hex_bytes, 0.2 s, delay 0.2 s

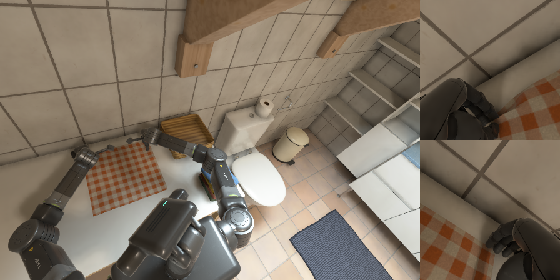R -136 972 698, 2 100 2, -40 -1 92, 55, tips 15 12 124, 22 82 125, 4 82 125, -13 83 122, -28 85 109. L -384 980 561, -5 100 6, 64 8 -77, 0, tips 16 -42 122, 20 -57 125, 4 -57 125, -12 -53 122, -28 -54 109. Base. Camera 994, 18 76 62, 97 -23 0

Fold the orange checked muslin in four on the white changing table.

7FF80C8138008008006BE800800800800800800800800800800800800800800800800800800800800800FFF800800800800800800800800800800800800800800800800800800
